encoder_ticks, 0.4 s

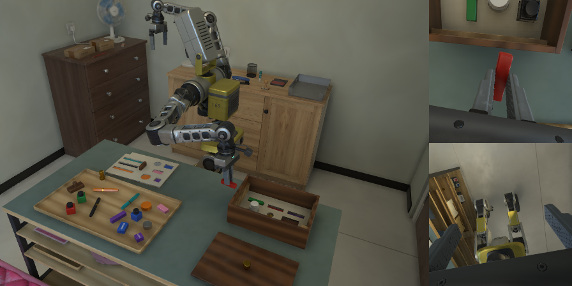R joints 156 15 -126 72 -29 103 -137, 390 -103 1246, 0 0 -100, 0 -100 0, 110. L joints 115 100 50 91 96 98 -14, -321 495 961, -13 1 -99, 11 99 0, 16. Torso joints 358. Base. Camera -704 1466 1747, 36 -78 -51, -90 -44 4
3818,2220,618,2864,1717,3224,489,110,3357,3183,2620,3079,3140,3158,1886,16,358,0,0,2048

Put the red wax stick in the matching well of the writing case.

3818,2220,618,2864,1717,3223,488,110,3257,3427,2660,2837,3265,3183,1996,0,358,0,0,2048
